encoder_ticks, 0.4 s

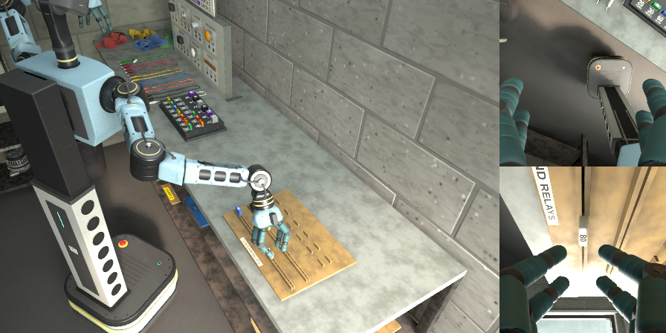R joints 99 135 -107 80 59 -69 -16, 2 -791 924, -23 -39 -89, 87 -50 0, 30, tips 18 -23 131, 19 23 131, -19 22 131, -19 -22 131. L joints 153 52 -122 98 -52 107 -50, 401 270 1262, 0 0 -100, 0 -100 0, 112, tips 19 66 131, 19 -66 131, -19 -66 131, -19 66 131. Torso joints 731. Base. Camera -679 -1098 1828, 68 39 -63, 51 -86 1
3171,3587,831,2963,2719,1261,1868,30,18,-23,131,19,23,131,-19,22,131,-19,-22,131,3790,2644,661,3159,1454,3262,1482,112,19,66,131,19,-66,131,-19,-66,131,-19,66,131,731,0,0,2048

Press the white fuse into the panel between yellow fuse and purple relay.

3189,3579,787,2948,2711,1290,1883,13,18,-14,131,19,14,131,-19,14,131,-19,-14,131,3790,2645,661,3159,1454,3262,1482,112,19,66,131,19,-66,131,-19,-66,131,-19,66,131,731,0,0,2048
